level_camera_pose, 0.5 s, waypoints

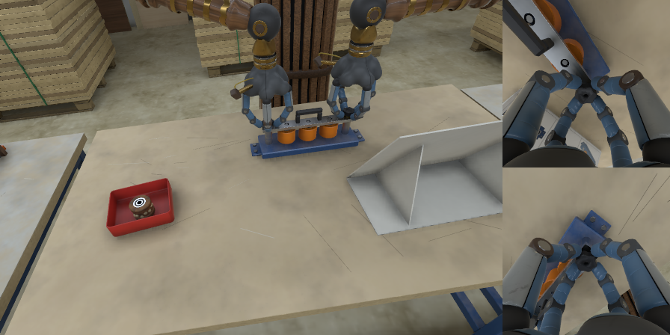R 12 507 722, 0 100 0, 3 0 100, 30, tips 0 -24 178, 24 0 178, 1 25 178, -25 0 178. L 261 507 753, 0 100 0, -30 0 95, 29, tips 0 24 177, 25 1 178, -3 -24 177, -24 -1 177. Base. Camera 612, -5 69 72, 100 8 0
R503627431500600500503500600030t500500500i500500500m500500500r500500500 L565627438500600500470500595029t500500500i500500500m500500500r500500500 B500500500

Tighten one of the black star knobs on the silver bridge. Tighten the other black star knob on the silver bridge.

R503626431500600500583500556014t500513493i481502490m498480489r520499489 L565627438500600500559500581013t500487493i480499490m499517491r518501490
